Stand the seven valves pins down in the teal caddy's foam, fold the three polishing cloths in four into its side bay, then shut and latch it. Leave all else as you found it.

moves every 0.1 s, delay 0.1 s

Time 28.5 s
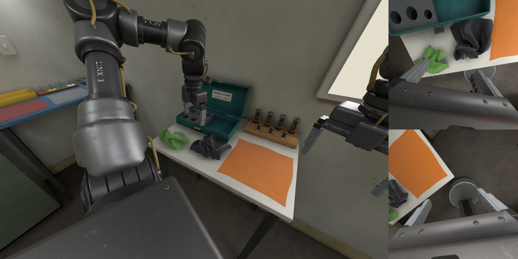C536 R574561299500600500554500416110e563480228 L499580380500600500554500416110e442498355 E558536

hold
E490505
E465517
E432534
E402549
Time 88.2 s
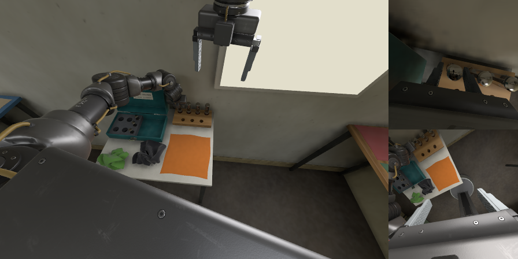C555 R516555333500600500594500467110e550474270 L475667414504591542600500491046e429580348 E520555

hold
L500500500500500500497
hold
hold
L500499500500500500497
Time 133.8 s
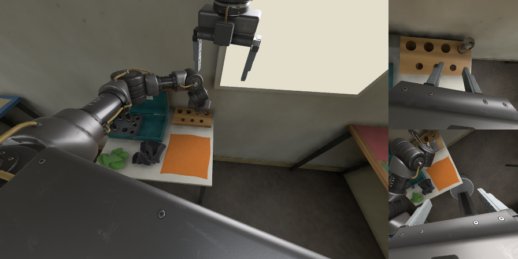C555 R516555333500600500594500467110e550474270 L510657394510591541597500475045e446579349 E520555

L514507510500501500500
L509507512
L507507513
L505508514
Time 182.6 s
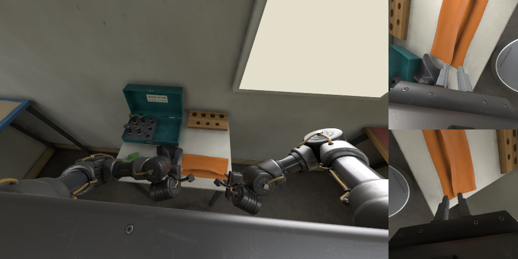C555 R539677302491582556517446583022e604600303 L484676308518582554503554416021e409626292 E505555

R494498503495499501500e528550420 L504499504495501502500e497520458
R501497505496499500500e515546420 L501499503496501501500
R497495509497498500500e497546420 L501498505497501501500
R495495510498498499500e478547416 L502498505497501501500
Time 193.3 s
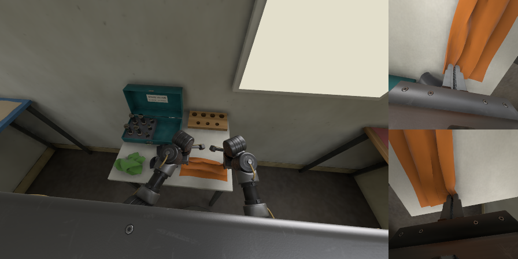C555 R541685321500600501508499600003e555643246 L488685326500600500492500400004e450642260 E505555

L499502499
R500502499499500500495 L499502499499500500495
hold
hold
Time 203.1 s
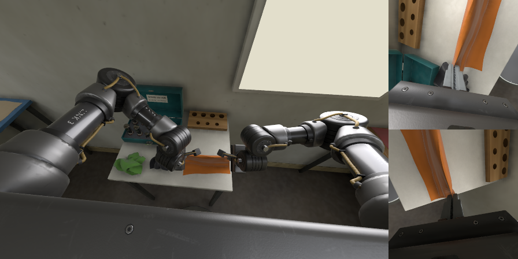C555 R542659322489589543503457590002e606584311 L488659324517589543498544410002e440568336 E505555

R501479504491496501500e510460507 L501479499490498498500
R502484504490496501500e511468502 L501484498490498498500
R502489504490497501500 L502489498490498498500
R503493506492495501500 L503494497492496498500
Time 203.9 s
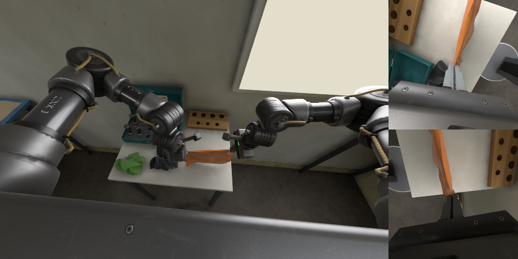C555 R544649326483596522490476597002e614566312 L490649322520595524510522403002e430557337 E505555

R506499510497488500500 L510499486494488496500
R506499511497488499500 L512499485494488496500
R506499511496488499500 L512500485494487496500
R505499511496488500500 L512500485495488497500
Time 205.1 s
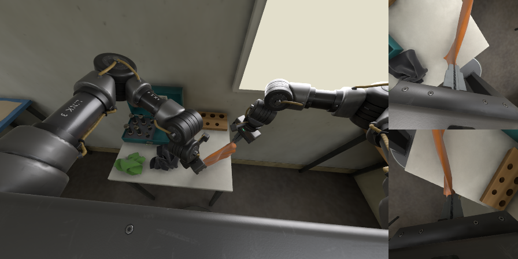C555 R549649338478598501443486581002e616563312 L505649307522597511558496418002e446560336 E505555

R501501508499487501500 L515500490494489498500
R501501506499490500500e493495505 L512500492495490498500
R500500505500492500500e495493504 L510500493495492499500
R500500503500495500500e496496503 L506501495497495499500
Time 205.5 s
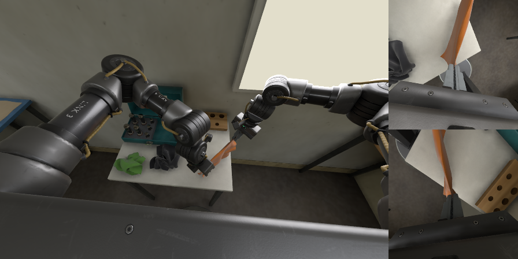C555 R549649341477597496431486571002e614561313 L511649303523597507569488429002e451561335 E505555

hold
R500500500
hold
hold
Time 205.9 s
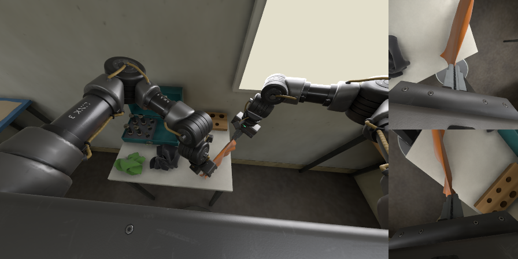C555 R549649342477597495428486568002e613560314 L513649302524597505572486432002e452562335 E505555

hold
L500499500
hold
hold
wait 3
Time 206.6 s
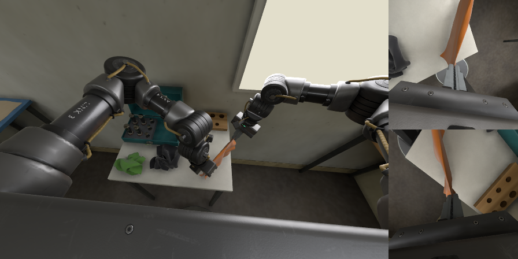C555 R549649342477597495428486568002e613560314 L513649302524597505572486432002e452562335 E505555

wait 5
R498501502500499500500 L498502502
R496503504 L496503503499499501500
R493504506500499499500 L494504505
R492504508501499499500 L493504506499499501500
R491505509501499499500 L492505507500499501500
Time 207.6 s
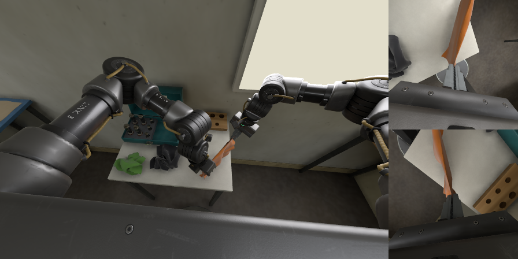C555 R548650343477597495427487567002e611561315 L511650303523597505573486433002e450563335 E505555

R491506509501499499500 L492506507500499501500
R490506509501499499500 L492507508500499501500
R491506509501499499500 L492507508499499501500
R490507509501499499500 L491507508499499501500
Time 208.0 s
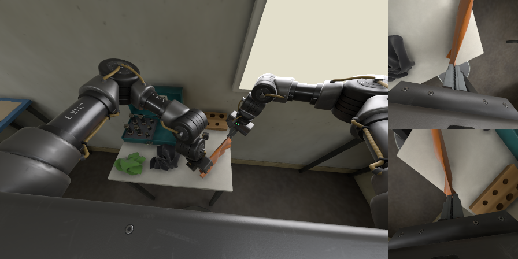C555 R544652347479598495426487566002e606562317 L508652306521598505574487434002e446564336 E505555

R490508509501499499500 L491507507499498501500
R491508508501499499500 L492508507
R492509508501499499500 L493509507499499501500
R492510508501499499500 L493511507499499501500
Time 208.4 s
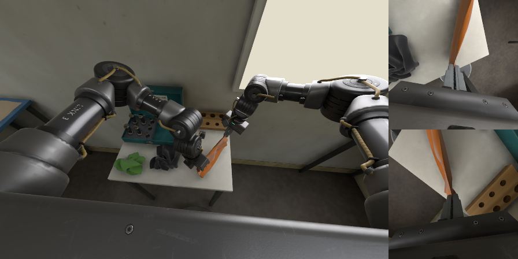C555 R540655350480598496425487565002e600564319 L505655309520598504575487435002e442566336 E505555

R491512509501499499500 L493512506499499501500
R491513509501499498500 L493513507499499501500
R491514508501499498500 L493513507
R491513508 L493514507499499501500
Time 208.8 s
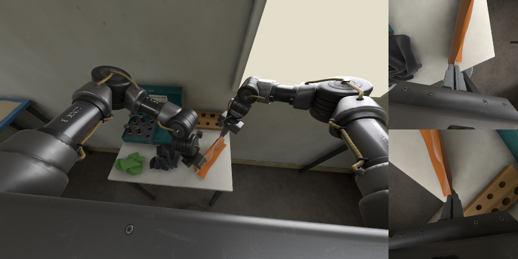C555 R537660353481598497424488564002e594567321 L502660312519598503576487436002e438569335 E505555

R492513508501499499500 L493514506499499502500
R492513508501499499500 L493514506
R492513507502499499500 L493513506500499501500
R492513507502499498500 L493513507500499501500
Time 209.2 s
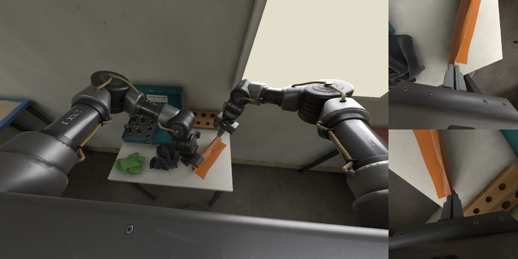C555 R534665356483599498423488563002e587570322 L500665314517599502577488437002e436573334 E505555

R492513507501499498500 L493512506499499502500
R493513507501499497500 L494513506499499503500e501504499
R493513507 L494513506e501503499
R493513507501500498500 L494513506499499502500
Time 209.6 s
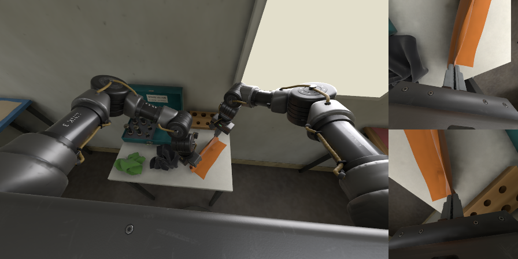C555 R531670359486599499422489562002e580573323 L497670317514599501578489438002e435575334 E505555

R493513507501500498500 L494513506499499502500
R493512506501499497500 L493512506499500503500
R493512506501499497500 L493512506
R494510506 L494510506500499502500
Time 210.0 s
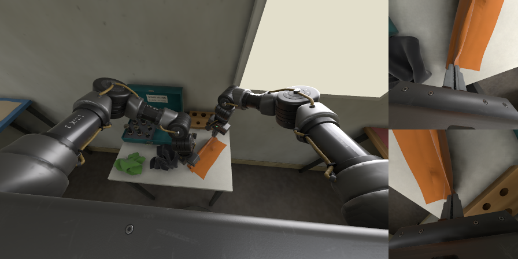C555 R528675362489599500422491562002e572576323 L495676319511599500578491439002e435577333 E505555

R494509506501500498500 L495509505500499502500
R495507506 L495507505
R494507505500500498500 L495507505500500502500
R494507505500500498500 L494507505
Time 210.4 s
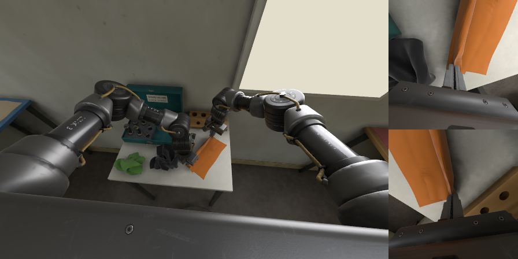C555 R525679364491600501421493561002e565579323 L493679321509600500579493439002e434579333 E505555

R494507505 L494506505500500502500
R495506505500499498500 L494505505
R495504505 L495505505500500502500
R496503504500500498500 L496504504
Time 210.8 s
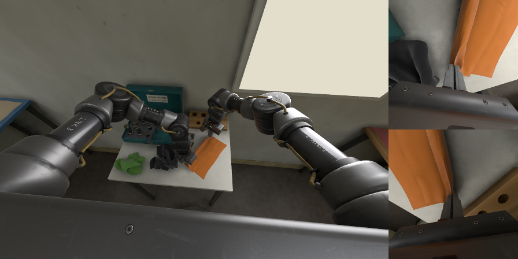C555 R523682366493600501421494561002e557581321 L490682323507600500579494439002e434580332 E505555

R497502503 L497503503
R498501502 L498501502
hold
R500501500
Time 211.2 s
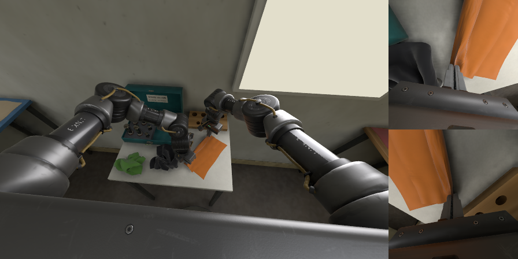C555 R522683368495600501421496561002e551582320 L489683325506600499579495439002e434581332 E505555

hold
hold
L500500500
hold
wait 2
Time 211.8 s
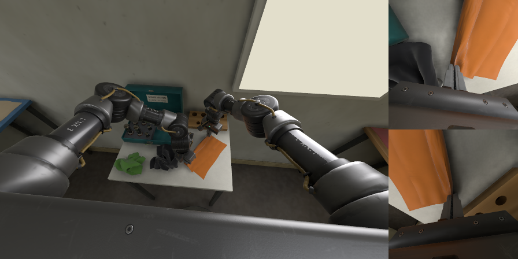C555 R522683368495600501421496561002e550582320 L489683325506600500579495439002e434581332 E505555

R500500500500500500510 L500500500500500500510
R500500500500500500506 L500500500500500500506
hold
hold
hold
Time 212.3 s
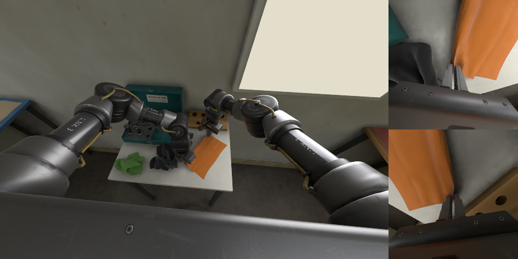C555 R522683368495600501421496561007e550582320 L489683325506600499579495439006e434581332 E505555

hold
R500500499500500500507 L500500500500500500507
hold
hold
hold
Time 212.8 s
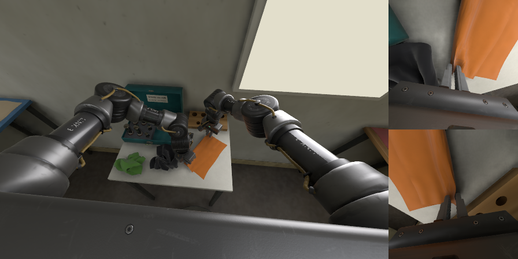C555 R522683368495600500421496561014e550582320 L489683325506600499579495439013e434581332 E505555

R500497500 L500498500500500501500
R500494500500500499500 L500494500
R500490500500500498500 L500490500500500502500
R500487500500500497500 L500486500500500503500
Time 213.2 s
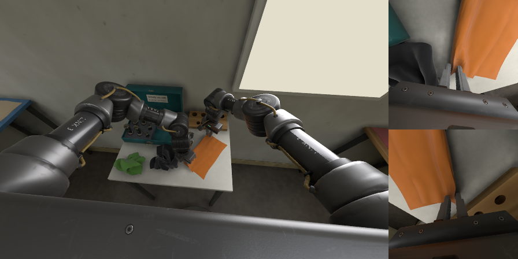C555 R522681368496600501421496561014e551582320 L489682325505600499579496439013e434580332 E505555

R500485500499500497500 L500486499500500503500
R500487500499500497500 L501487499501500503500
R501492497 L502492499
R505497493 L504497497500500501500
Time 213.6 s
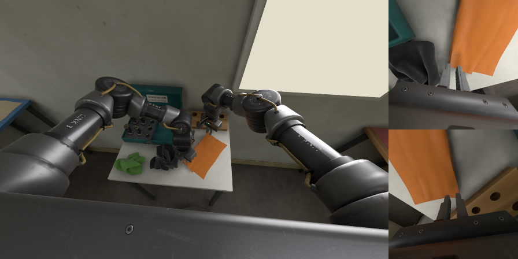C555 R522677368500600500421500561014e550578321 L489677325501600500579500439013e436576333 E505555

R510501488 L507501493e510499500
R514503482 L512502490
R516503478 L514503488
R518503476 L514504486
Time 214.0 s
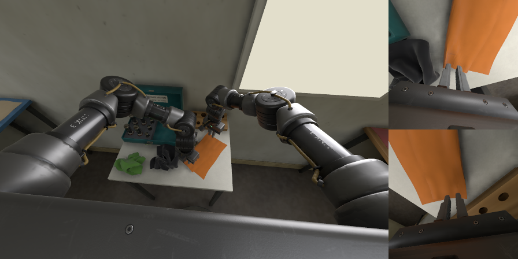C555 R526677362500600500421500561014e559577323 L492677322500600500579500439013e440576333 E505555

R515504478 L512505487
R511505483 L508505491
R506507490 L505507495
R503509496 L502509498
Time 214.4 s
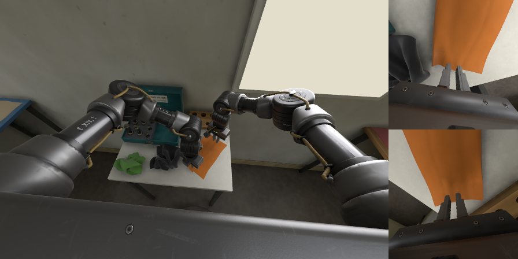C555 R531678355500600500421500561014e571577323 L496679318500600500579500439013e445579332 E505555

R501511499 L500511499
R500512500 L500512500
R500511499 L500511500
R500509499 L500509500
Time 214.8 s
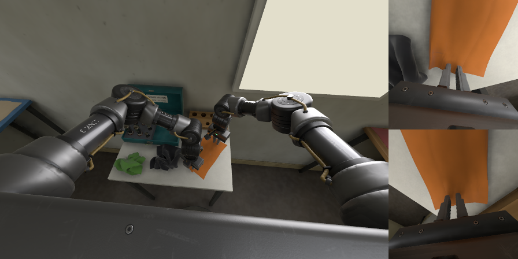C555 R532683354500600500421500561014e572580322 L497683318500600500579500439013e446582331 E505555

R500506500 L500506499
hold
hold
hold
R501501500 L502502499
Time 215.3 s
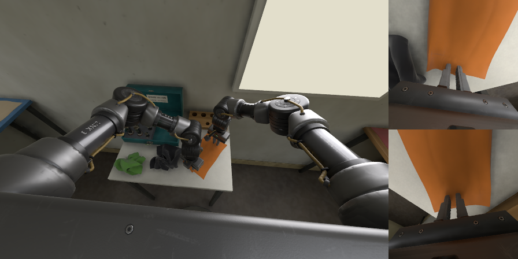C555 R532685354500600500421500561014e571582322 L497685318500600500579500439013e446583331 E505555

R502501499 L504502497
R503500498 L507502495
R505500498 L509502494
R505501498 L510502494
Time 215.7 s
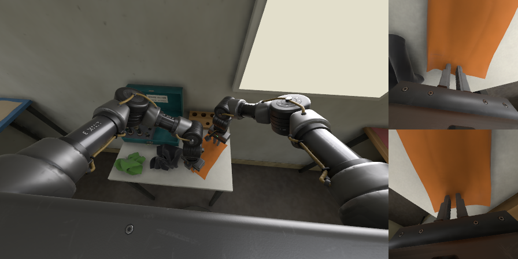C555 R533685354500600500421500561014e572582322 L499685317500600500579500439013e448584330 E505555

R505501498 L510502494
R505501498 L510502493
R506500498 L511502493
R506500498 L511502493
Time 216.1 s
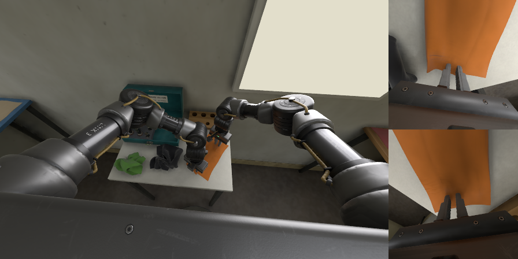C555 R534685353500600500421500561014e574582321 L502685315500600500579500439013e451585330 E505555

R506501498 L511502493e513501497
R505501498e505496500 L510502493
R505500498 L509502494
R505500498 L507502494
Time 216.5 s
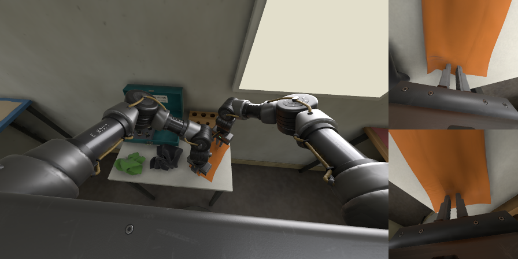C555 R536685352500600500421500561014e576581321 L506685313500600500579500439013e455585329 E505555

R504501498 L506502495
R503501499 L505502496
L504502497
hold
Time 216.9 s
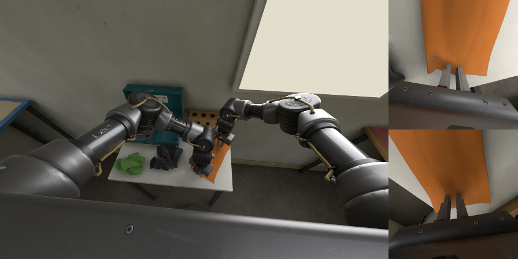C555 R538685352500600500421500561014e578581321 L508685311500600500579500439013e458585328 E505555

R501500500 L501501499
R501497500 L501498499
R500493500 L501495499
R500488500 L500489499
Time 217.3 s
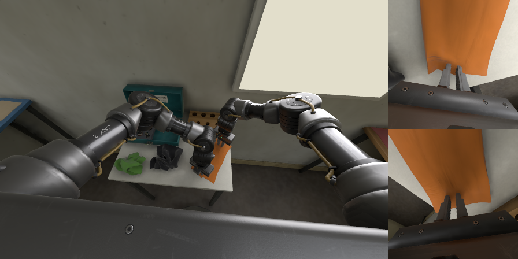C555 R538684351500600500421500561014e578580321 L509684311500600500579500439013e458585328 E505555

R500485500 L499485500
R500485500 L499485500
R499488500 L500488500
R500493500 L500493500
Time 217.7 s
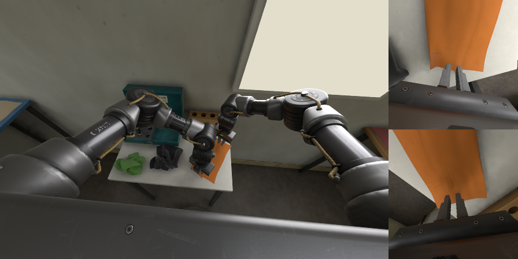C555 R538679352500600500421500561014e580577322 L508679311500600500579500439013e458582329 E505555

L500497500
hold
hold
R501500497500497500505 L504501499500497500509
R502501494501495500510 L508501497500495500518
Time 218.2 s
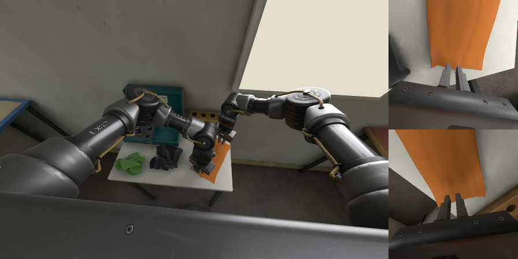C555 R538678352500600500421500561014e580576322 L508678311500600500579500439013e457581329 E505555

R504501491501492501500 L512501495500492501500
R505502489500491501515 L514501495501491501523
R506502488500490501500 L515502495501490501500
R505502488501490501505 L515502495501490500509
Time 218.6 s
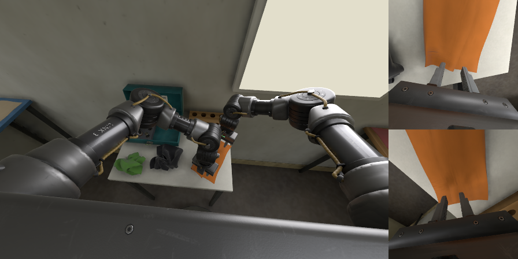C555 R539678349499600500416499554029e584576322 L512678309499600500585500447040e462583328 E505555

R504502489501490501500 L514502495500491500500
R504502490500491500505 L513502495500492500509e515501494
R503502492500493500500 L510502497500493501500
R502503495500496500500 L507503499
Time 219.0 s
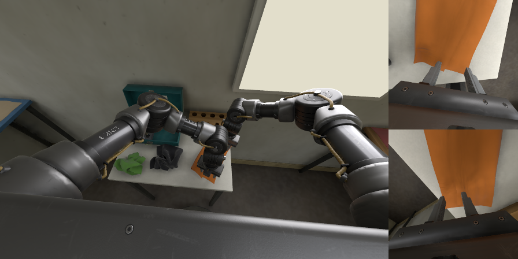C555 R541679344498600501409498542039e588575321 L518679307499600500590501457058e467584325 E505555

R501504497500498501500 L503505499500498500500
R500506499 L501506499
R500508500 L500507500
R500509500 L500509500
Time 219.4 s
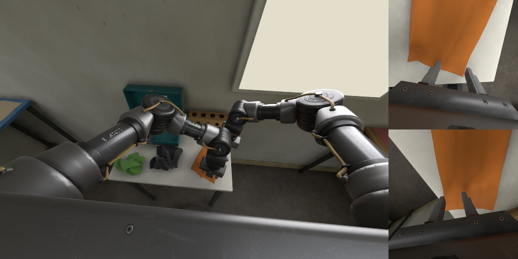C555 R542680343497600501408497538039e589576320 L520681307498600500592502461058e469585324 E505555

R500509500 L500510500
R500509500 L500509500
R500507500 L500507500
R500505499 L500505500e498508497
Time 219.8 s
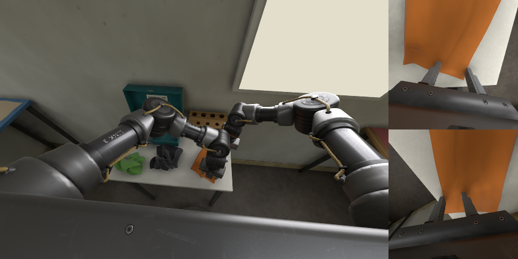C555 R542684343497600501408497538039e588579320 L520684307498600500592502461058e469588323 E505555

hold
hold
hold
R501502500500500500497 L501503499500500500494
R501502500500500500494 L502503499500500500490
